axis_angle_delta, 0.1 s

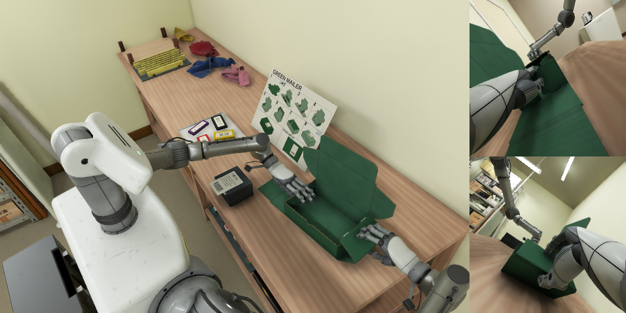R 620 -181 76, 4 81 -59, 3 58 81, 47, tips 13 19 134, 25 82 136, 6 82 135, -11 82 132. L 616 151 1, -2 -41 -91, -4 91 -41, 38, tips 31 -106 99, 31 -155 104, 5 -166 110, -19 -155 106. Base. Camera 47 -455 1016, 37 64 -68, 79 -60 -13

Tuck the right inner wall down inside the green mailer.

right position: 0.2 2.5 1.1; rotation: -1.00 0.03 -0.01 1.8; gripper: 4.7; thumb: 0.1 0.2 0.0; index: 0.0 0.0 0.0; middle: 0.0 0.0 0.0; ring: 0.0 0.0 0.0
left position: -0.1 0.1 -1.3; rotation: 0.74 0.66 0.08 3.1; gripper: 3.6; thumb: 0.0 0.0 0.1; index: 0.3 0.4 0.3; middle: 0.0 0.0 0.0; ring: -0.6 0.9 0.9
base: 0.0 0.0 0.0
